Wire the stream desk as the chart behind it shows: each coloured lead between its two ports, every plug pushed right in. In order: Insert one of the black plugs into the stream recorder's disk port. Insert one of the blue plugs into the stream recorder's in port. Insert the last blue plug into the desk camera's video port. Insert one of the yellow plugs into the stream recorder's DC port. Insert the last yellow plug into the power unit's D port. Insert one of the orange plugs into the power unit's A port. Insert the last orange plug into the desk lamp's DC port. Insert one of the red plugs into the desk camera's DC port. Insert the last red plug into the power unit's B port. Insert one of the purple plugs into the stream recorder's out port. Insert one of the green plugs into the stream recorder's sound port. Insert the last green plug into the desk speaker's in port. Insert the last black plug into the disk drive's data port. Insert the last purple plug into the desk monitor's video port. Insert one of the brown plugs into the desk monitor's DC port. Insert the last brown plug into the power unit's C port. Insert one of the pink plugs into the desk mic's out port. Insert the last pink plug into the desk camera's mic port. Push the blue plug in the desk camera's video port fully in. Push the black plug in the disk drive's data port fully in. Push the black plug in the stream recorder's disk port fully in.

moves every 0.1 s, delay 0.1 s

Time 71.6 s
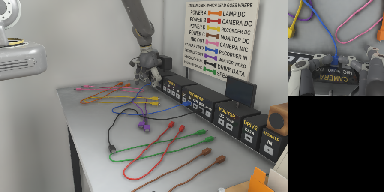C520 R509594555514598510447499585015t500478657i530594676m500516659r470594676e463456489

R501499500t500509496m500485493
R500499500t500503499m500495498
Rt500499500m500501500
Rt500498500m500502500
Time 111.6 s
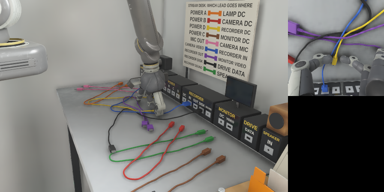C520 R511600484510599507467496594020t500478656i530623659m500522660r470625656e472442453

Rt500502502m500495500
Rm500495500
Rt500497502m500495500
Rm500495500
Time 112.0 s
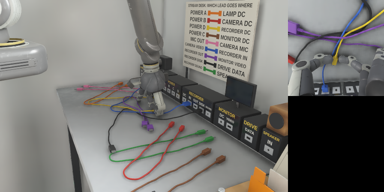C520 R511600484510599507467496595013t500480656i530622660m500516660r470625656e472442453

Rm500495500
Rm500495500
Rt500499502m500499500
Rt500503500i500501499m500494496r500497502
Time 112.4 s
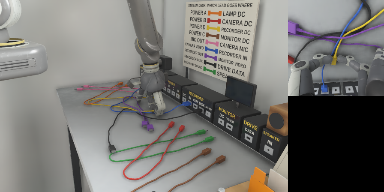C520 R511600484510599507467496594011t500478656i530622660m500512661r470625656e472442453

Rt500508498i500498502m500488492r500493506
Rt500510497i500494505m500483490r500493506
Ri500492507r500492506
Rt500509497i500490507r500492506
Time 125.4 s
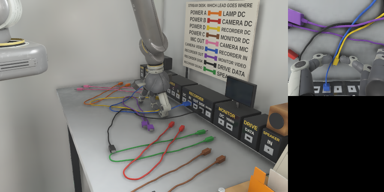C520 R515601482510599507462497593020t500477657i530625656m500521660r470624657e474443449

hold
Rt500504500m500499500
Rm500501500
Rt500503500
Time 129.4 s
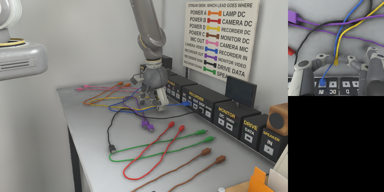C520 R514597486510599508462496592008t500485657i530595676m500516659r470595676e472441451

R498511500
R498510500
hold
R497508501497500498500
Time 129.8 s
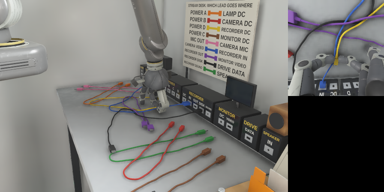C520 R514598486508599510462493592008t500485657i530597675m500516659r470595676e474443448

hold
hold
hold
R500500501500500500500
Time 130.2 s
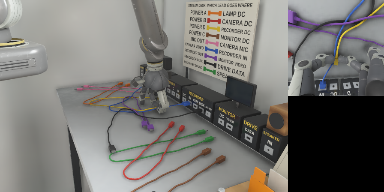C520 R514599486508599511462493592008t500485657i530597675m500516659r470595676e474443447

hold
hold
hold
hold
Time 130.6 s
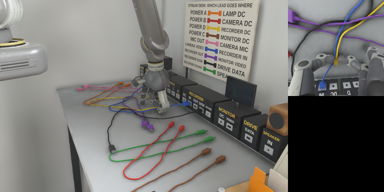C520 R514598486507599512462491592008t500485657i530594676m500516659r470595676e474443445

hold
hold
R500500500500500500500
R500500500
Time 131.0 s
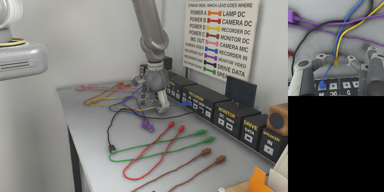C520 R514598486507599512462491592008t500485657i530594676m500516659r470595676e474443445

hold
hold
hold
R500500500500500500500
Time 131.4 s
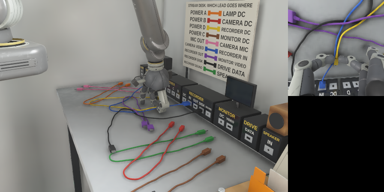C520 R514598486507599512462491592008t500485657i530595676m500516659r470595676e475443444

hold
hold
hold
Rt500509495i500501500m500485492r500501500
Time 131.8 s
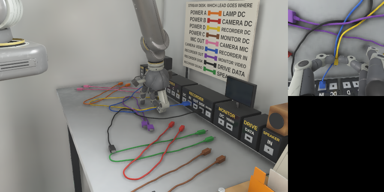C520 R514598486507599513462491592008t500485657i530595676m500516659r470595676e475443444

Rt500504497i500508496m500491495r500510495
Rt500497500i500513493m500500499r500523486
Rt500492501i500522487m500505501
Rt500492501i500521487m500506501r500516489
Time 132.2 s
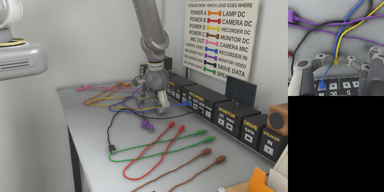C520 R514598486507599513462491592013t500481658i530607670m500517659r470613666e475443444

Rt500494500i500517487m500505501r500512491
Ri500509492
Rt500499500m500501500
Rt500501500i500503497m500499500
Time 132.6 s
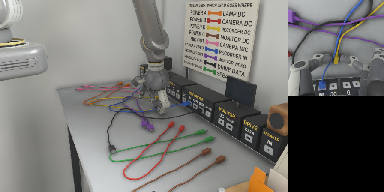C520 R514598486507599512462491592023t500476658i530620661m500522660r470624658e475443444

Rt500501500m500499500
hold
Ri500506495
hold
Rt500496500m500505500
R498501500
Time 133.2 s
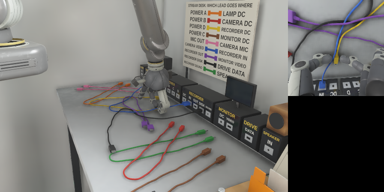C520 R514598486507599512462491592021t500477658i530623659m500521660r470624657e475443444

R498499500500499500500t500495500m500505500
R500489502498497501500t500494500m500506500
R502479503496495502500m500504500
R503473505494492504500t500493500m500507500
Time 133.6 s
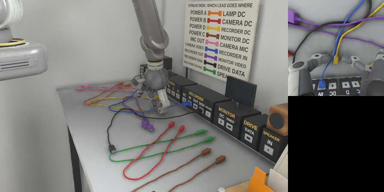C520 R514596486506599511460492591031t500472658i530624657m500527660r470624657e474442444

R503473506493491504500
R503478506495492503500
R502485504496494503500
hold
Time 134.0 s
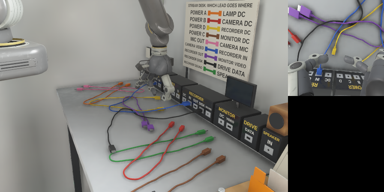C520 R515584489500600503448498586044t500466658i530624657m500533660r470624657e470438444

hold
R500500500
hold
Rt500499501
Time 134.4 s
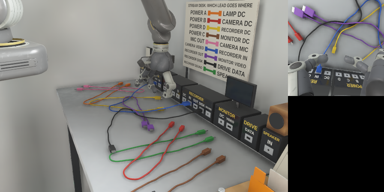C520 R515583489499600501447498585045t500465658i530624657m500533660r470624657e470438444

Rt500492509m500509509
Rt500471519m500529517
Rt500452519m500544518
Rt500453511m500546509
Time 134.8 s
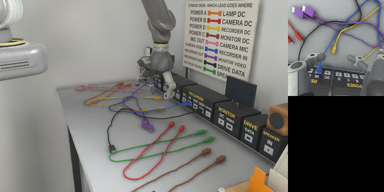C520 R515583489499600501447498585094t500442675i530624657m500560677r470624657e470438444

Rt500470502
Rt500484497m500515498
Rt500493497
hold
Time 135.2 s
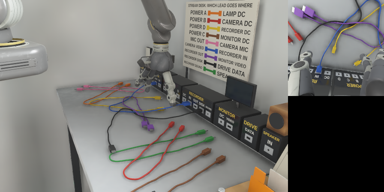C520 R515583489499600501447498585152t500410677i530624657m500590678r470624657e470438444

R501501500t500503499m500494500
R504505501t500511499m500488500
R507509502500501500500t500505500m500495500
R508511502t500504500m500496500
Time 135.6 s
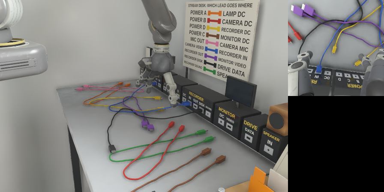C520 R516585489499600501448498585143t500416676i530624657m500582678r470624657e471439445

R506512502t500502500m500496500
R503511501m500495500
R501510500500500499500t500508500m500491500
R500509500t500510500m500489500
